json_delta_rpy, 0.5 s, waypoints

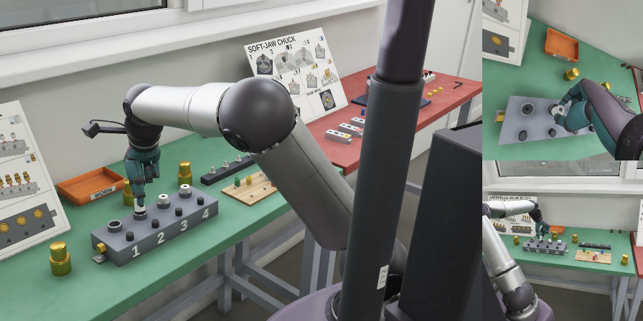R 513 242 84, -28 5 -96, 95 -15 -28, 9, tips 15 29 124, 15 60 125, 7 44 65, -10 42 58, -22 41 53. Base. Camera -397 541 644, 77 -47 -44, -51 -86 2

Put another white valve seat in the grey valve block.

{"arm": {"position": {"x": 4.0, "y": -0.5, "z": -5.9}, "rotation": {"roll": 0.1, "pitch": -0.5, "yaw": -0.1}, "grip": 0.00, "thumb": {"thumb_x": 0.2, "thumb_y": 7.1, "thumb_z": -1.8}, "index": {"index_x": 0.9, "index_y": -7.7, "index_z": -1.9}, "middle": {"middle_x": -0.1, "middle_y": -0.1, "middle_z": 0.3}, "ring": {"ring_x": -0.2, "ring_y": 0.2, "ring_z": -0.3}, "little": {"little_x": 0.4, "little_y": 0.0, "little_z": -0.1}}, "base": {"forward": 0.0, "left": -0.1, "turn_left": 0.0}}
